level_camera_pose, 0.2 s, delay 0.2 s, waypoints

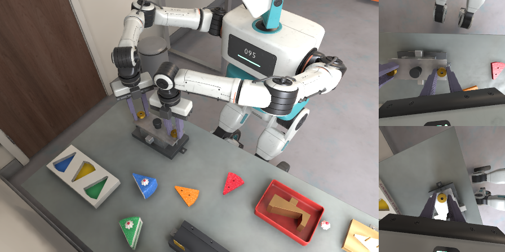R -216 741 659, 0 100 0, 91 0 41, 35. L -84 740 568, 0 100 0, 90 0 -43, 30. Camera 832, -4 78 63, 100 5 0
R446685415500600500591500541035 L479685392500600500590500457030

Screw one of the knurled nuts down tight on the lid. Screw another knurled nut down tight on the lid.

R446685415500600500531500595036 L479685392500600500593500538036
